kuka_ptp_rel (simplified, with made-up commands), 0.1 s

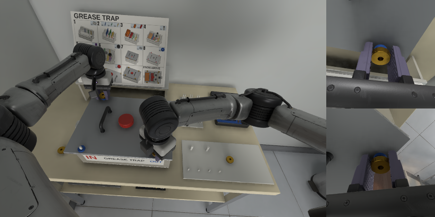R joints 69 -11 -83 96 70 -102 159, 334 183 178, 0 0 -100, -83 -56 0, 28. L joints 77 47 -80 75 82 -89 -162, 613 369 178, 0 0 -100, 15 99 0, 28. Torso joints 382. Base. Camera 128 222 615, 65 -15 -75, -17 -98 6

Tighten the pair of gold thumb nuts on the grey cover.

R: PTP_REL {A1 -0.02, A2 0.00, A3 0.01, A4 0.02, A5 -0.01, A6 0.00, A7 0.09}
R: GRIP(42.7)
L: PTP_REL {A1 -0.01, A2 0.01, A3 0.00, A4 0.02, A5 0.00, A6 0.00, A7 -0.05}
L: GRIP(42.6)
